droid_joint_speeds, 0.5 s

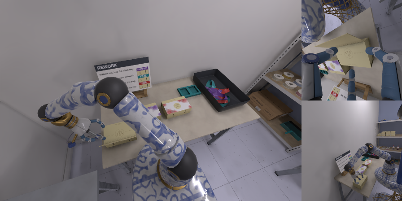R joints -36 48 32 81 -26 89 35, 329 330 165, -17 -47 -86, 75 51 -42, 79, tips 0 -48 147, 41 24 147, -41 24 146. Torso joints 557. Base. Camera 13 129 775, 60 -18 -78, -29 -96 0

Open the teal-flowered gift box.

[-0.30, 0.19, -0.14, -0.11, -0.48, 0.13, -0.19, 0.44, 0.000, 0.000, 0.000, 0.000, 0.000, 0.000, 0.000, 0.000, 0.000, 0.000, 0.000, 0.000, 0.000]
